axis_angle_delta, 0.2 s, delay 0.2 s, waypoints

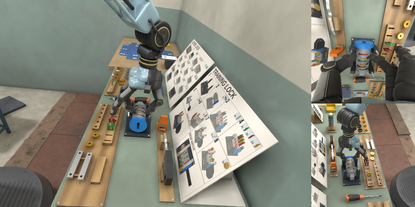R 739 -21 104, -6 0 -100, -98 17 6, 35, tips 0 -30 176, 30 97 175, 0 28 178, -30 97 175. Camera 637 -550 487, 24 80 -54, 97 -21 12

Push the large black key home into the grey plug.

position: 0.1 0.0 0.1; gripper: 3.6; thumb: 0.0 0.0 0.0; index: 0.0 1.7 -1.0; middle: 0.0 0.1 0.0; ring: 0.0 2.3 -1.5
